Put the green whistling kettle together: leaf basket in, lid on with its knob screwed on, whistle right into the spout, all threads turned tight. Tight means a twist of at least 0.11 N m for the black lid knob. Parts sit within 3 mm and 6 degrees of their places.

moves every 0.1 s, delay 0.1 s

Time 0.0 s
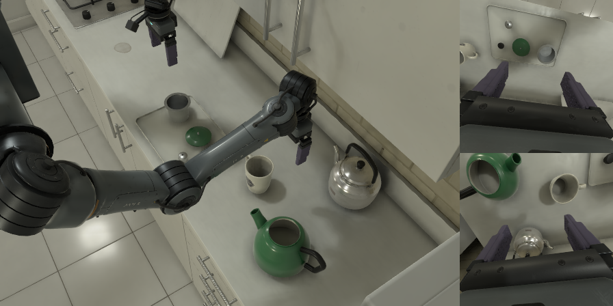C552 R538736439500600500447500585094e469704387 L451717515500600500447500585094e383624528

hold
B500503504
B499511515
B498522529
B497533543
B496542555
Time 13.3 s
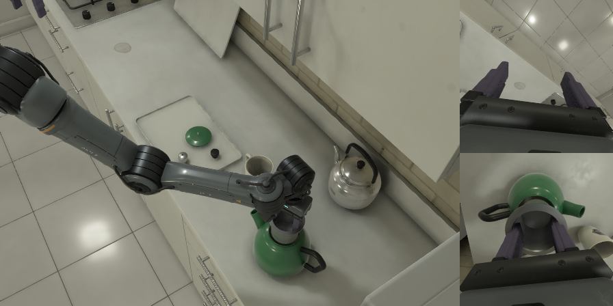C552 R536764398500600500417500556050e451711404 L337717569500600500412500547094e272624547

R500529500
R500530500
R500526500
R501517500
R500509500
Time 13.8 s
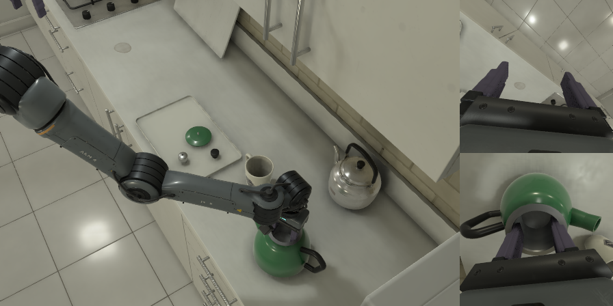C552 R536778398500600500417500556050e451710398 L337717569500600500412500547094e272624547

R500504500
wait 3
R499502500500500500490
R499502500500500500490
R499502500500500500490
hold
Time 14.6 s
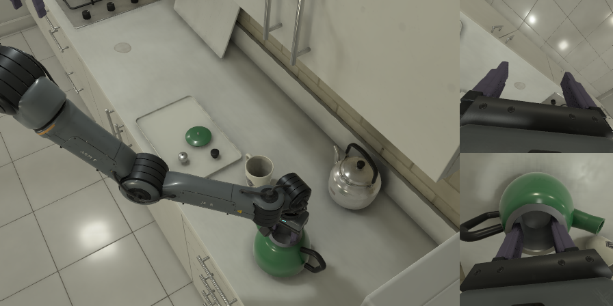C552 R536779398500600500417500556046e451710397 L337717569500600500412500547094e272624547

R500501500500500500496
hold
R500499500
hold
hold
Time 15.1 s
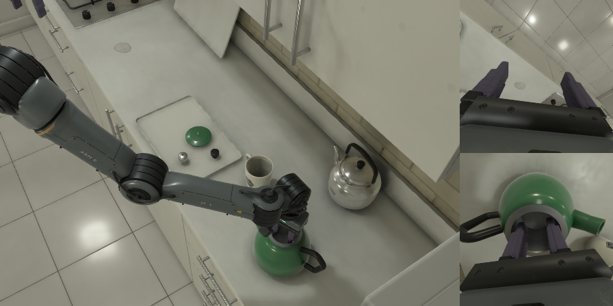C552 R536780398500600500417500556036e451710397 L337717569500600500412500547094e272624547

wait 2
R500483501
R497468506500499500514
R488468523500496500500
R478477541500493500500
R472487552499491500500
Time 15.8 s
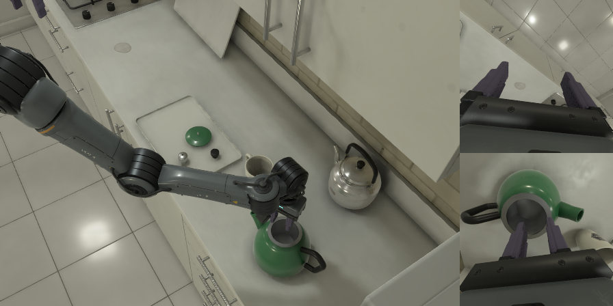C552 R533768405501600501415500553037e448713404 L338717569500600500412500547094e272624547

R471494554499490501500
R470498555500488501500
R470500555500486501500
R470503554500485501500
R471505554500484500500
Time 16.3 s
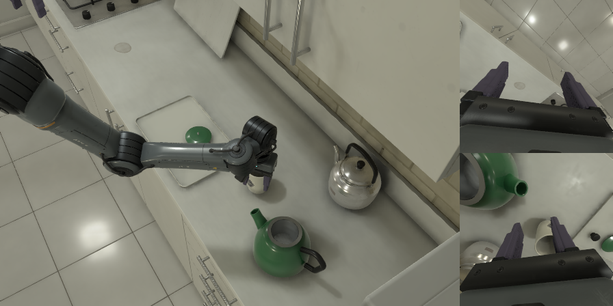C552 R516766435500600500405500532050e435720424 L337717570500600500412500547094e272624547

R471505554500484500500
R471507554500484501500
R472511553500485501500
R472515552500485500500
R472520551500487500500
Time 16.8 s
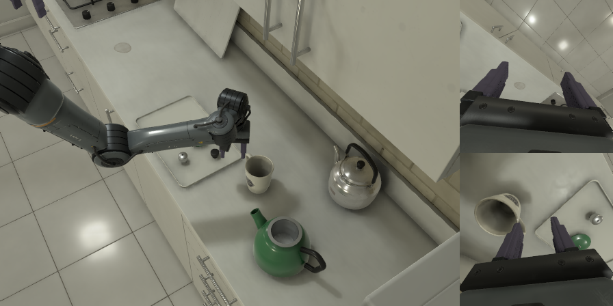C552 R500770464501600500400501503050e424723432 L337717570500600500412500547094e272624547

R474524549501489501500
R478533543501490501500
R482540535501491500500
R489539519501494500500
R496531506501497500500
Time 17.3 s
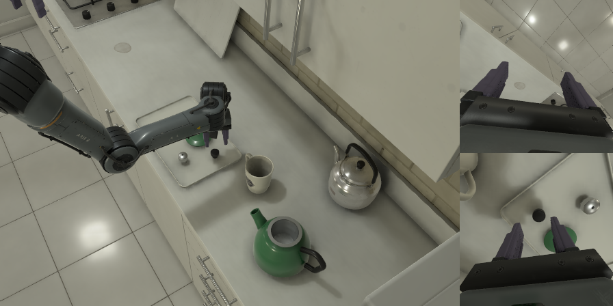C552 R488786486500600499401500484050e427723429 L337717570500600500412500547094e272624547

R500518501
hold
hold
hold
R500507497
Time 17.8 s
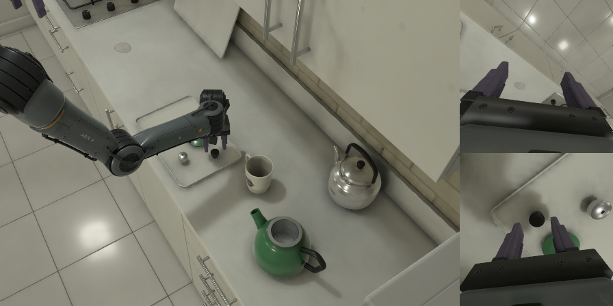C552 R487794488500600500402500481050e431722426 L337717569500600500412500547094e272624547

R500515495
R500518495
R500516498
R500509499
R500503500
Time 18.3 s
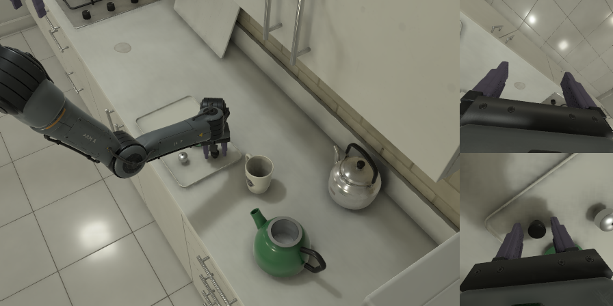C552 R487802486500600500402500481050e433721424 L337717569500600500412500547094e272624547

hold
R500500500500500500467
hold
hold
hold
hold
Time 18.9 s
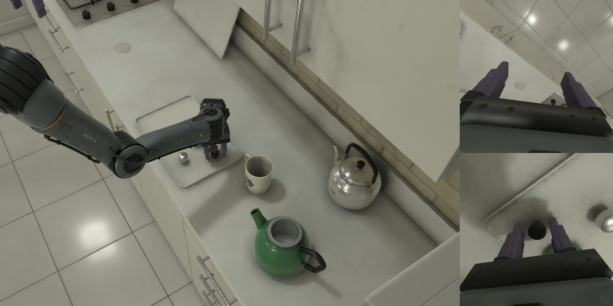C552 R487802486500600500402500481046e433721424 L337717569500600500412500547094e272624547

hold
hold
hold
R496488505500493500500
R492477511500485500500
R489478517500476500500
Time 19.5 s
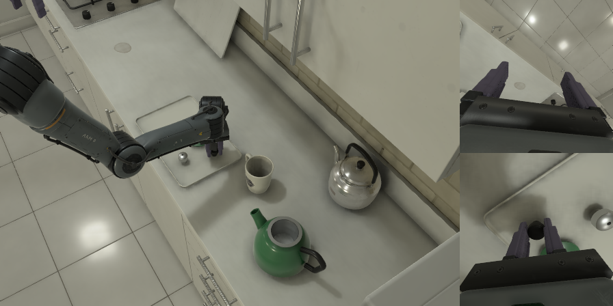C552 R486798488500600501403500474028e433721424 L337717569500600500412500547094e272624547

R486484521499469500500
R485488522499466500500
R485491521500465501500
R485492521500465501500
R485493523500466500500
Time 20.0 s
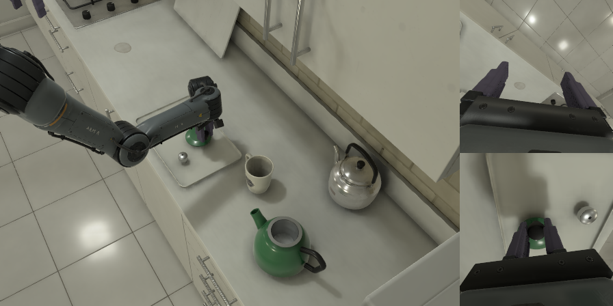C552 R478791499500600500436500423028e434719431 L337717569500600500412500547094e272624547

R486500521500472500500
R488507516500480500500
R493506509500490500500
R498502503501497500500
hold
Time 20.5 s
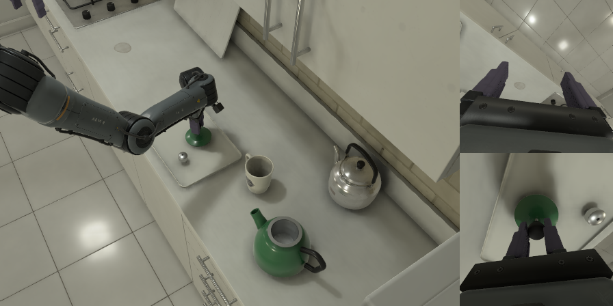C552 R472791507501600500470500405028e438715436 L337717570500600500412500547094e272624547

R500500499
hold
R501502500
R501504499
R501505499
R500505499
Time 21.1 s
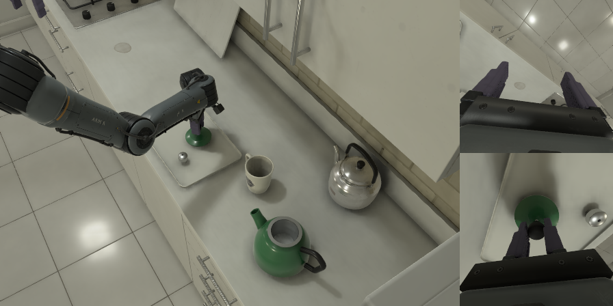C552 R472792507500600500470500405028e438715436 L337717569500600500412500547094e272624547

R500504500
R500504500
R501505500
R500505500
R500504500
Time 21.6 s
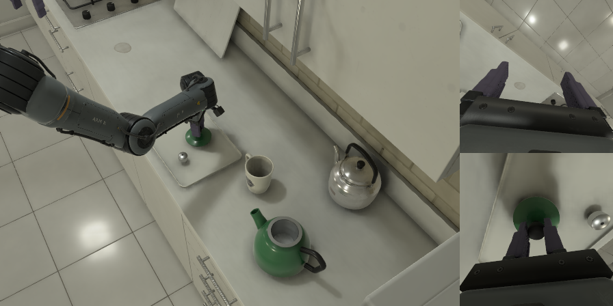C552 R472795506500600500470500405028e438715435 L337717569500600500412500547094e272624547

R500503500
R500500500
hold
hold
hold
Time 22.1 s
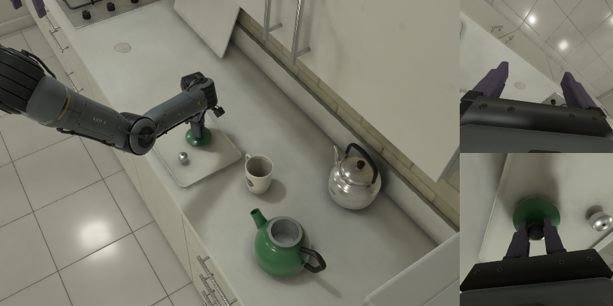C552 R472796507500600500470500405028e439715435 L337717569500600500412500547094e272624547

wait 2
R499502498500512500500
R499504498500526500500
R498504499500541500500
R498504499500552500500
R498504499501557500500
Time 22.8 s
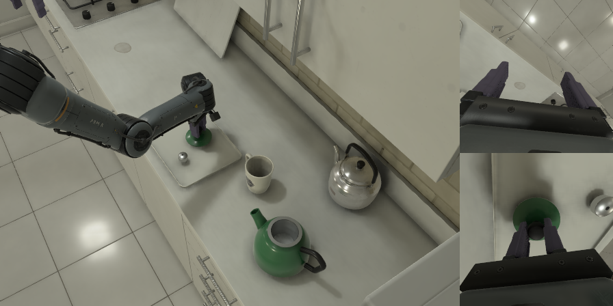C552 R472796506500600500445500416028e435717435 L338717570500600500412500547094e272624547

R498504499501558500500
R498504499500558500500
R498504500500558500500
R499504499501559500500
R499504499501558500500
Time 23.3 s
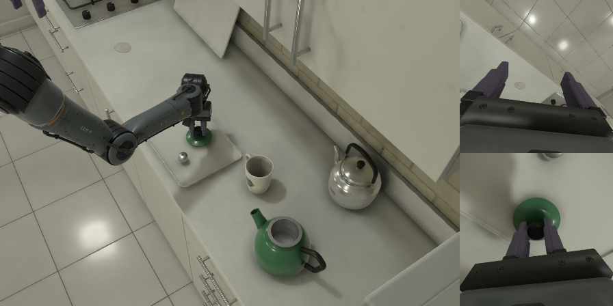C552 R472796506500600500402500519028e424722434 L338717569500600500412500547094e272624547

R499504499500558500500
R499504499500558500500
R499505499500558500500
R499505499500558500500
R498504498500559500500
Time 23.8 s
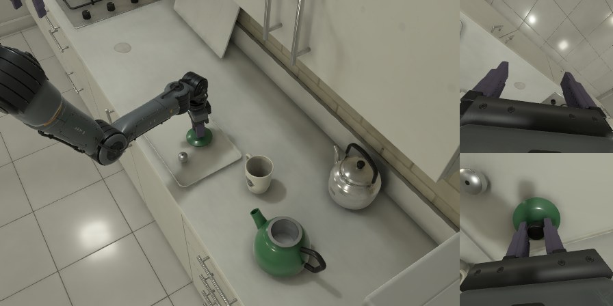C552 R472796506500600500472500596028e417724436 L337717570500600500412500547094e272624547

R498504498500559500500
R498505498500558501500
R498505498500558501500
R498505498500559500500
R498505498500558500500
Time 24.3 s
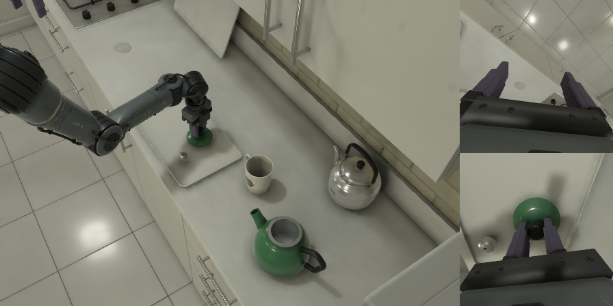C552 R472796507500600500573500568028e414722443 L338717570500600500412500547094e272624547

R497505498500558500500
R497504498500558500500
R497505498500558500500
R497505499500558500500e496487520
R496505499500559500500e497488518
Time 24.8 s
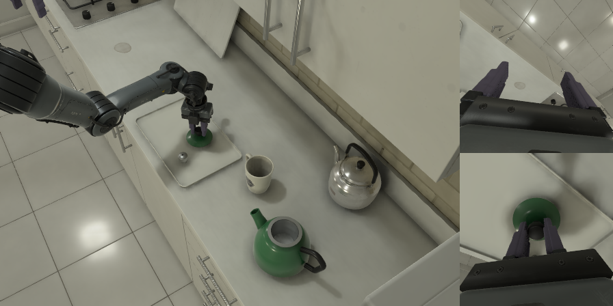C552 R473796506500600500597500477028e412715455 L338717570500600500412500547094e272624547

R496505499500558501500e497487518
R496504499500558501500e498487518
R496504499500554501500e498488515
R495505499500534501500
hold
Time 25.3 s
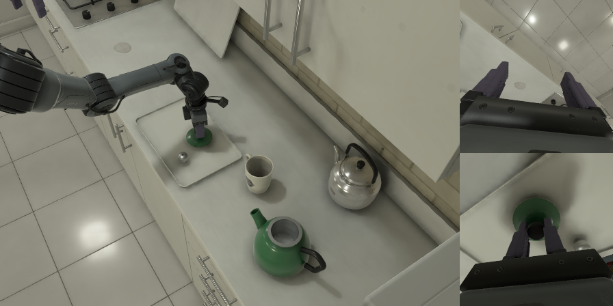C552 R473796506501600500515500401028e411709465 L338717570500600500412500547094e272624547

R496504500500502501500
hold
hold
R498502499500500501511
R499500499500496501500
R500500499500475500500
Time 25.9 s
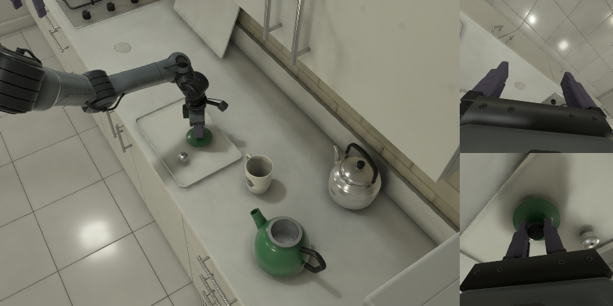C552 R473796506500600500504500400028e411708466 L338717570500600500412500547094e272624547

R501500500500453500500
R501500500500444500500e502513483
R501500500500442500500
R499501499500442500500
R500500500500442500500
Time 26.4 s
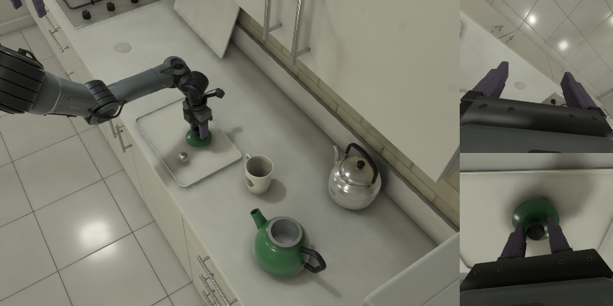C552 R473796506500600500568499426039e412713459 L337717570500600500412500547094e272624547

R500500500500442500500e503515476
R500500500500443501500
R500501499500443501500
R501500501501442500500
R500500500501442500500
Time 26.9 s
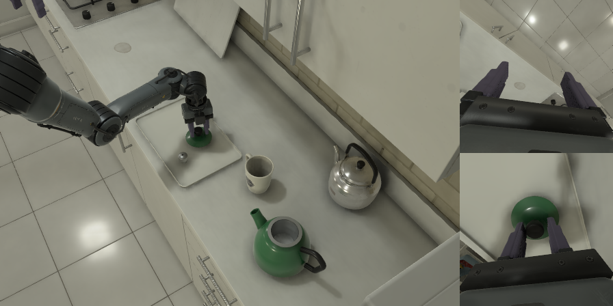C552 R473796506500600499592500538039e414720447 L337717569500600500412500547094e272624547

R500500500501442501500
R501500500500443501500
R500500500500443500500
R500500500501442500500
R500500500501442501500
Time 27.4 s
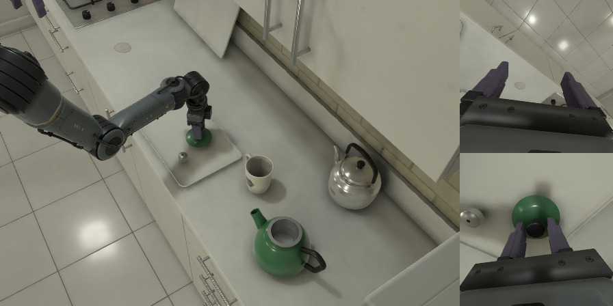C552 R473796506500600499517501598039e416723438 L337717569500600500412500547094e272624547

R500500501500443500500
R500500500500443500500
R500500499500443501500
R501500500500443501500
R500500501500442500500
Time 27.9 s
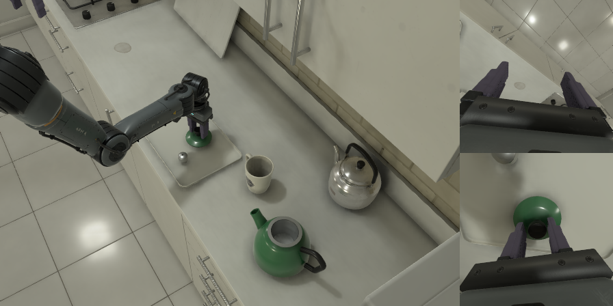C552 R473796506500600500414500550039e420723435 L337717569500600500412500547094e272624547

R500500501500442500500e519493499
R500500500500442501500
R501500500500443501500
R500500500500443501500
R500500500500442500500
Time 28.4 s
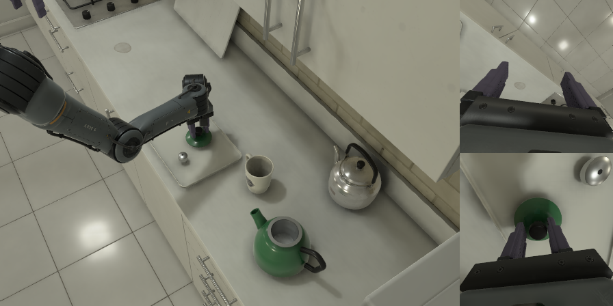C552 R473796506501600500417500445039e431719434 L337717569500600500412500547094e272624547

R500499500500442500500
R500500500500443501500
R500500500500443501500
R500500500500443500500
R500500500500442500500e514488503
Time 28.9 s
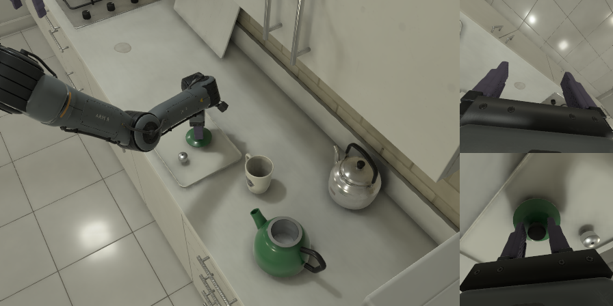C552 R473796506500600500513500401039e443712436 L337717569500600500412500547094e272624547

R500499500500444501478
R500500500500455501500
R501500500500468500500
R500500500500483500500
hold
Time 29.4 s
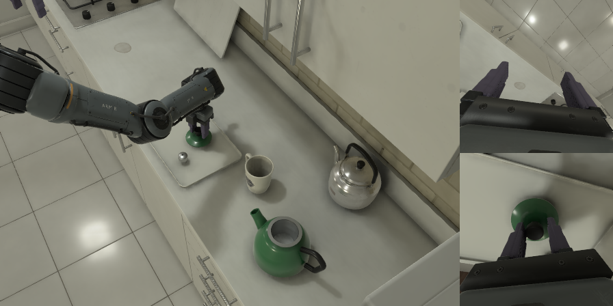C552 R473796506500600500584500445039e449706437 L337717569500600500412500547094e272624547

R500500500500499500500
hold
hold
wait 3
R499500500
hold
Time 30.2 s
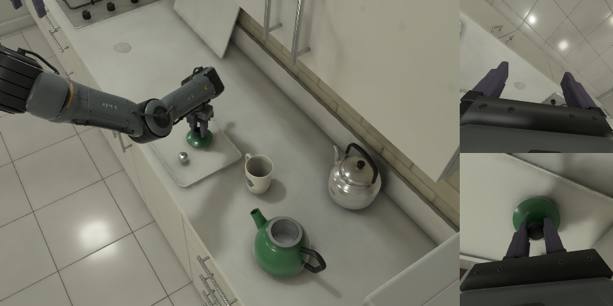C552 R473796506500600500589500454028e450706437 L337717569500600500412500547094e272624547

hold
hold
R499502500500513500500
R499504499500527500500
R499505499500541500500e488512496
R498505499500552500500
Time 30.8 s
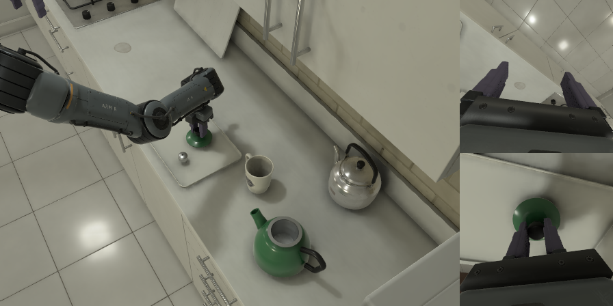C552 R473796506500600500582500442028e449707437 L338717569500600500412500547094e272624547

R498505499500558500500
R498505499500559500500
R498505499500559500500
R498505499500559500500e477517497
R497505500500559500500e474517497
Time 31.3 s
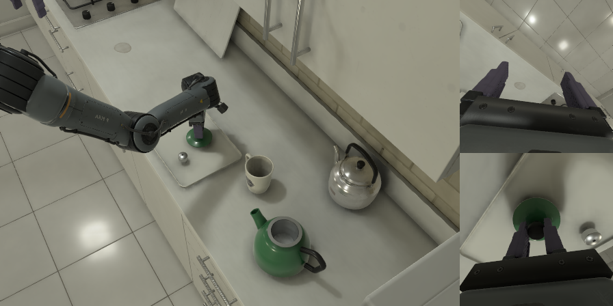C552 R473796506500600500484500401028e440714435 L338717569500600500412500547094e272624547

R497505499500559500500
R497505499501559501500
R498505499501559501500
R498505499500559500500
R498505499500559500500
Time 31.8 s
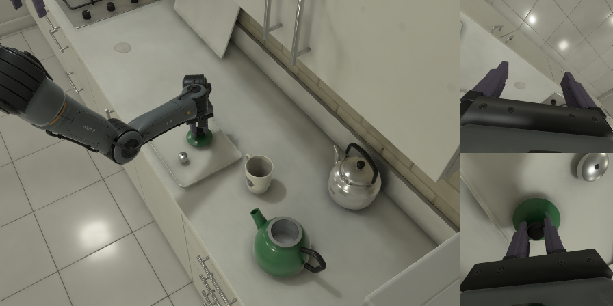C552 R473796506500600500404500471028e427721434 L337717569500600500412500547094e272624547

R498505499500559500500
R498505499500559500500
R498505499500559500500
R498505499500559500500
R498505499500559501500
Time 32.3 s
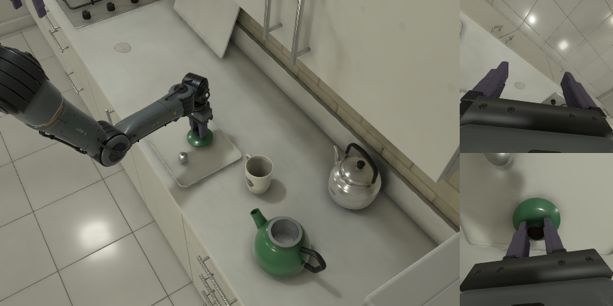C552 R473796506501600500431500573028e419724435 L337717570500600500412500547094e272624547

R498505498500559501500
R498505498500558500500
R498505498500559500500
R498505498500559501500
R498505498500559501500
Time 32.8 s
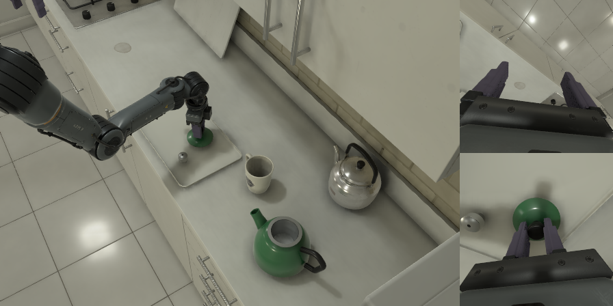C552 R473796506501600500535500594028e415723440 L338717570500600500412500547094e272624547

R497505498500559500500
R497505498500559500500
R497505498500559500500
R497505498500559500500
R497505498500559500500e496488521
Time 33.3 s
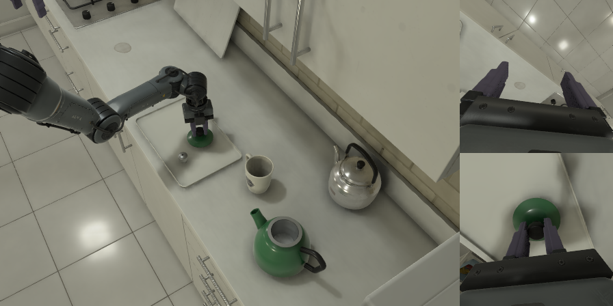C552 R473796506500600500598500521028e413718451 L338717570500600500412500547094e272624547

R496505498500558501500e497488519
R496505498500559501500e497486519
R496505498499559501500e498486518
R495505499500559501500
R495505499500555501500
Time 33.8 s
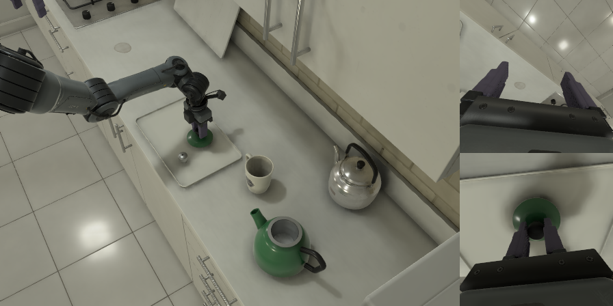C552 R474796506501600500553500415028e411711462 L338717570500600500412500547094e272624547

R495505499500534501500
R495505499500512501500
hold
hold
R497503500500500501511
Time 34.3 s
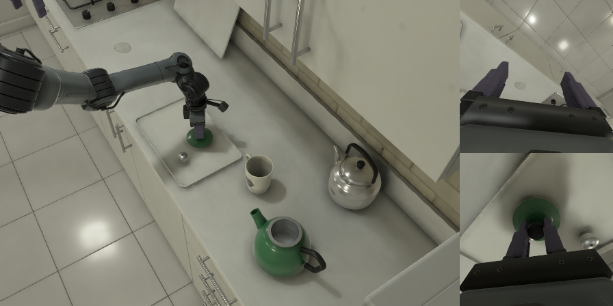C552 R473796506501600500504500400028e411707466 L338717570500600500412500547094e272624547

R499501499500496501500
R499500499500475501500
R500500500500453500500e501511487
R500500500500444500500
R500501499500442500500
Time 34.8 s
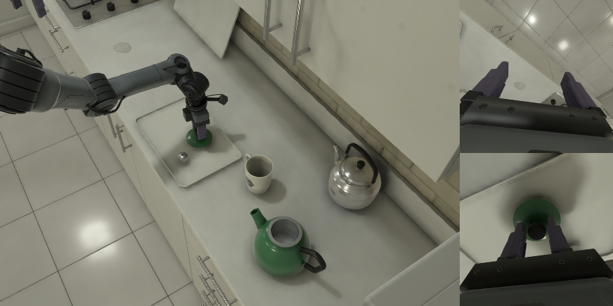C552 R473796506501600500549500413039e411709464 L337717569500600500412500547094e272624547

R500501500500442500500e502515480
R500500500500442500500
R500500500500442501500
R500500501501443501500
R500500500501443500500
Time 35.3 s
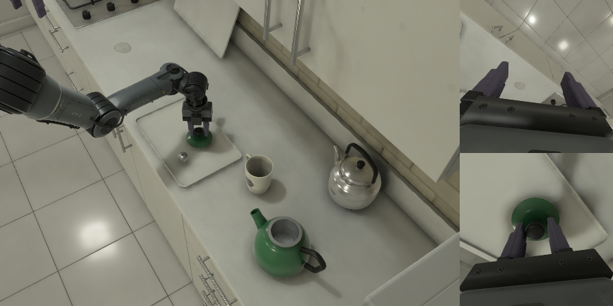C552 R473796506500600499600500506039e413717453 L337717569500600500412500547094e272624547

R500501499500442500500
R500501500500442500500
R501500500501443500500
R500500500501443501500
R501500500500443500500
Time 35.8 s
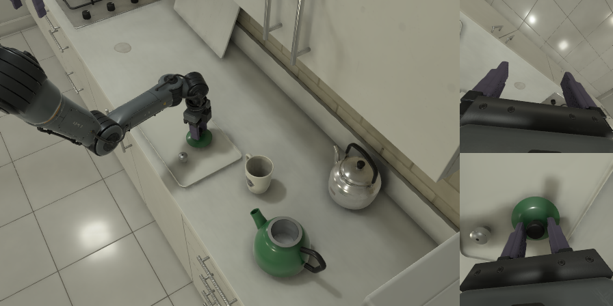C552 R473796506500600500549500587039e414722442 L337717569500600500412500547094e272624547

R500499501500442500500
R500500500500442501500
R500500500501443501500
R500500500501443500500
R500501499500442500500
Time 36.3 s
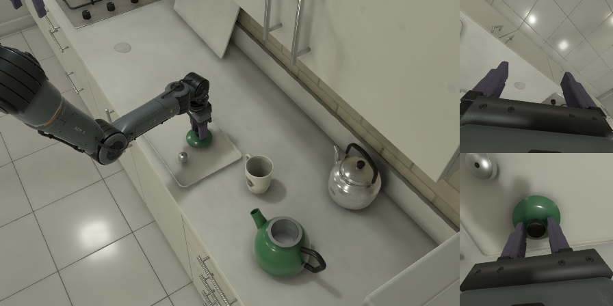C552 R473796506500600500435500576039e418724436 L337717570500600500412500547094e272624547

R500500500500442500500
R501499501500443501500e516495498
R500500500500443501500
R501500500500442500500
R499501500500442500500
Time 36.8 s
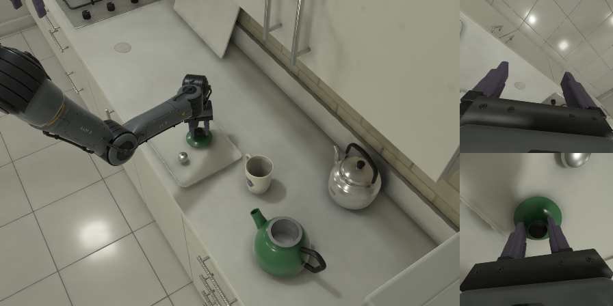C552 R473796506500600500401500486039e425722434 L337717569500600500412500547094e272624547

R500500501500443501500
R501499501500443501500
R500499500500442500500
R499500499500443500500
R500500500500443501500
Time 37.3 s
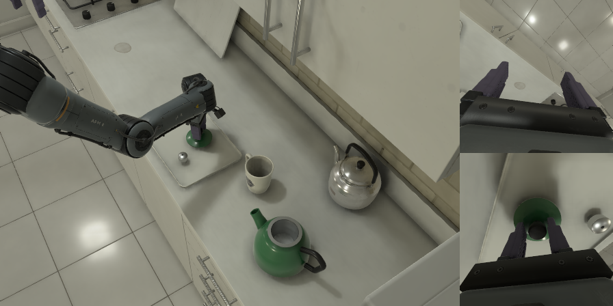C552 R473796506501600500479500402039e437716435 L337717569500600500412500547094e272624547

R501500501500442501500
R501500500500442500500
R500500499500445500478e512489502
R500500500500455500500
R500500501500468500500
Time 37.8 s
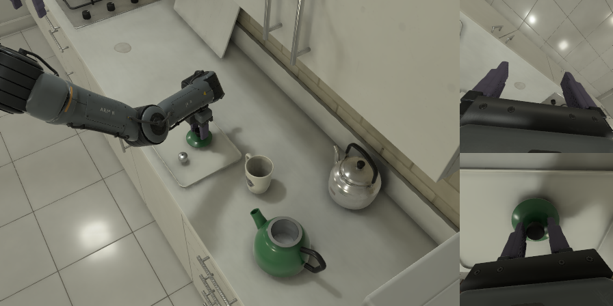C552 R473796505500600500576500435039e447708436 L337717569500600500412500547094e272624547

R500500500500483500500
hold
hold
R500500500500500500500
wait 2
R499502499500512500500
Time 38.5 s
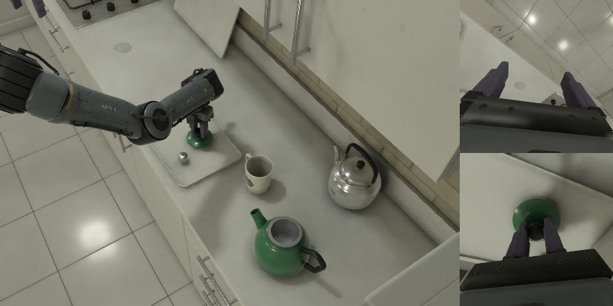C552 R473796505500600500588500453028e449707436 L337717569500600500412500547094e272624547

R499504499500527500500
R498504499500542501500
R498504499500553501500e485514497
R498504499500557500500e482516496
R498504499500558500500e481516496
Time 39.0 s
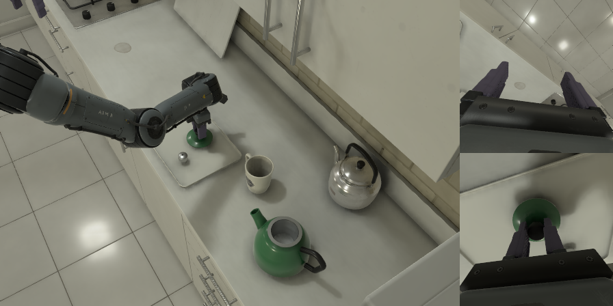C552 R473796505500600500538500407028e445710436 L338717569500600500412500547094e272624547

R498504499500559501500e479515497
R498504500501559500500
R498504500500560500500
R498504499500559500500
R498504499501559500500
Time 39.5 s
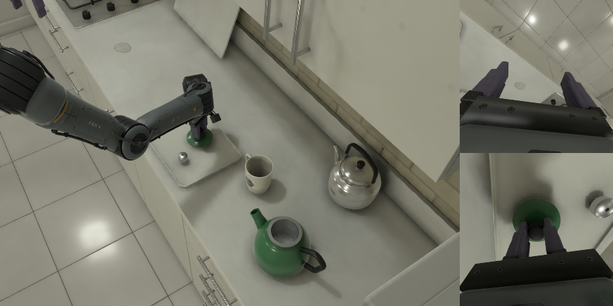C552 R473796506500600500434500425028e434718435 L338717569500600500412500547094e272624547

R498504498501559500500
R498504499500559500500
R498504499500559500500
R498504499500559500500
R498504499500559500500
